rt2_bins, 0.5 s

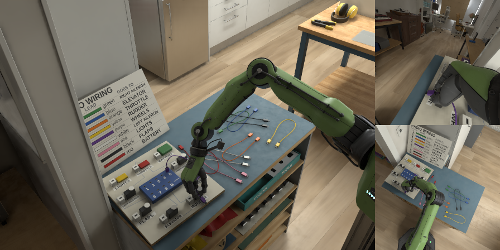R 479 -392 932, -13 33 -93, 95 30 -3, 8, tips 15 30 125, 15 64 125, 6 43 74, -10 40 66. Base. Camera 824 313 1941, -30 -69 -66, -90 44 -4

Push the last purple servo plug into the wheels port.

0 127 130 115 120 126 123 233 128 128 128 128 128 128 128 128 128 128 128 128 128 128 128
